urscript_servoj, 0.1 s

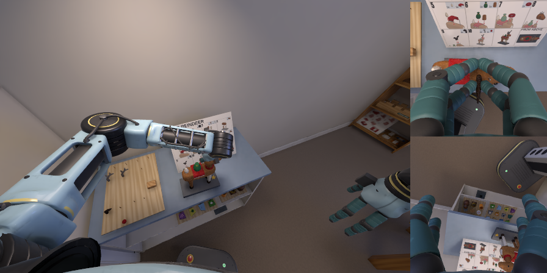R joints 121 108 -115 136 -92 100 75, 302 -381 377, 0 1 -100, -71 71 1, 112, tips 19 -66 131, 19 66 131, -19 66 131, -19 -66 131. L joints 82 18 -100 102 52 -92 -155, 489 52 291, 44 24 -87, 48 -88 0, 0, tips 19 6 130, 19 -7 131, -19 -9 132, -19 9 132. Torso joints 858. Base. Camera 132 9 798, 67 10 -73, 14 -99 0
servoj([2.1121, 1.8799, -1.9992, 2.3681, -1.6106, 1.7433, 1.3060]) # right
rq_move(0) # right
set_thumb([0.019, -0.066, 0.131]) # right
set_index([0.019, 0.066, 0.131]) # right
set_middle([-0.019, 0.066, 0.131]) # right
set_ring([-0.019, -0.066, 0.131]) # right
servoj([1.4227, 0.3176, -1.7393, 1.7716, 0.9088, -1.6111, -2.6988]) # left
rq_move(255) # left
set_thumb([0.019, 0.006, 0.130]) # left
set_index([0.019, -0.007, 0.131]) # left
set_middle([-0.019, -0.009, 0.132]) # left
set_ring([-0.019, 0.009, 0.132]) # left
set_torso([0.858])
set_base([0.000, 0.000, 0.0000])

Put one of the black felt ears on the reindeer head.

set_thumb([0.019, 0.008, 0.131]) # left
set_index([0.019, -0.008, 0.130]) # left
set_middle([-0.019, -0.007, 0.130]) # left
set_ring([-0.019, 0.007, 0.130]) # left
set_base([0.000, 0.000, -0.0003])
